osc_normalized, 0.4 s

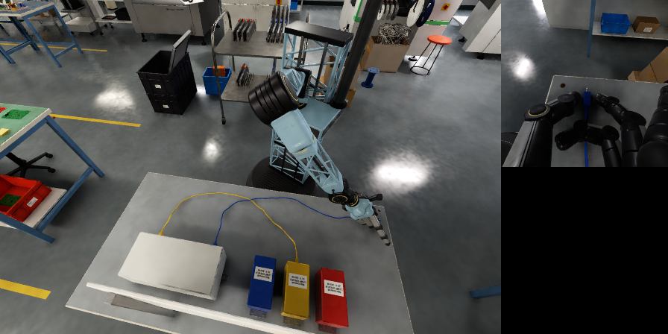R 279 606 824, -39 66 -64, 87 50 -1, 20, tips 0 -17 176, 30 126 156, 0 26 178, -30 -25 119. Base. Camera 946 438 1712, -48 -40 -78, -62 78 -2

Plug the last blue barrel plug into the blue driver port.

[0.001, 0.003, -0.023, 0.000, 0.000, 0.000, 0.73, 0.000, 0.000, 0.000, 0.000, 0.000, 0.000, 0.000, 0.000, 0.000, 0.000, 0.000, 0.000, 0.000, 0.000, 0.000]
